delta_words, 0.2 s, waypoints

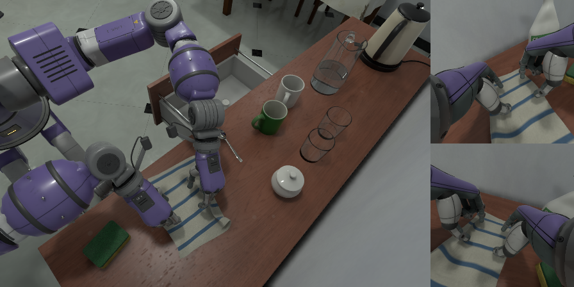R -59 646 192, 27 95 18, 57 -1 -82, 29, tips 15 17 124, 15 77 125, 7 44 74, -10 40 66. L 3 646 232, -29 94 -16, -51 0 86, 29, tips 15 -16 124, 15 -77 125, 6 -44 74, -10 -41 65. Camera 1545, 7 85 52, 100 -8 0

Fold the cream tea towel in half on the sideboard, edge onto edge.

R left 2 down 34 away 7 tipaway 0t500500500i500500500m500500500r500500500 L left 3 down 34 away 4 tipaway 0 open 1t500500500i500500500m500500500r500500500
